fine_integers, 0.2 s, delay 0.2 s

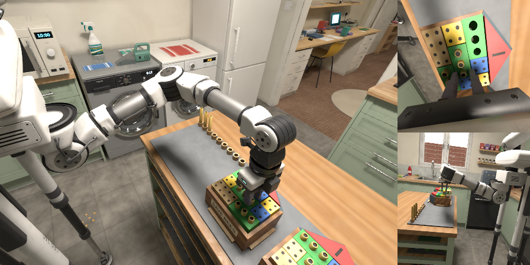R 628 -364 127, 0 -1 -100, 100 -1 0, 27. Base. Camera 316 -536 606, 45 63 -63, 83 -55 4
62794,-36398,12706,22287,22002,-62,2651,0,0,0

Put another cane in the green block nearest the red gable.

64491,-32223,14869,22288,22000,-67,2651,-1,6,1
